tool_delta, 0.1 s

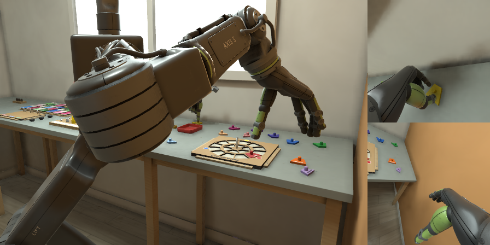R 202 150 543, 1 100 1, 97 -1 24, 96, tips 15 -12 123, 21 106 124, 4 106 125, -13 107 122, -28 104 102. L 80 336 1522, 0 100 -1, 2 -1 -100, 12, tips 15 -27 125, 15 -66 126, 6 -43 74, -10 -40 66, -22 -39 60. Base. Camera 372, 0 23 97, 100 0 0

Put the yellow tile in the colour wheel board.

R500500500500500500500t500500500 L500500511500500500491t500494500i500506500m500500500l501500500
